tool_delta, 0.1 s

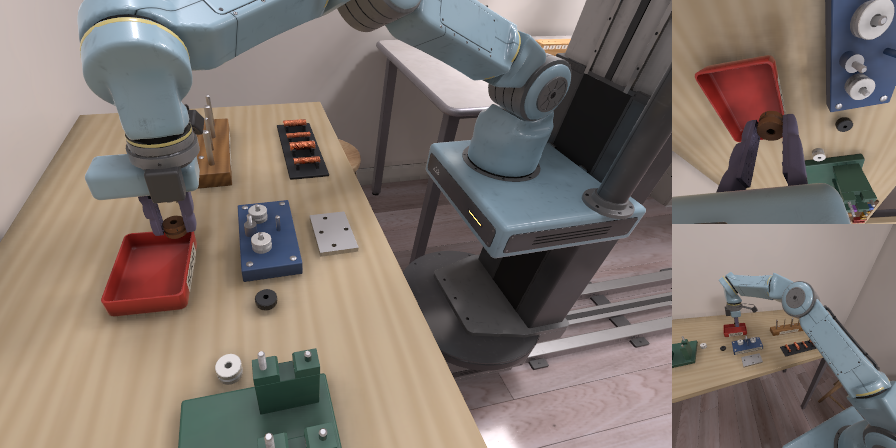R -172 304 359, 0 100 0, 97 0 22, 25. Base. Camera 384, 2 64 77, 100 -4 0

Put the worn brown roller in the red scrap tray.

R495477507502499501490
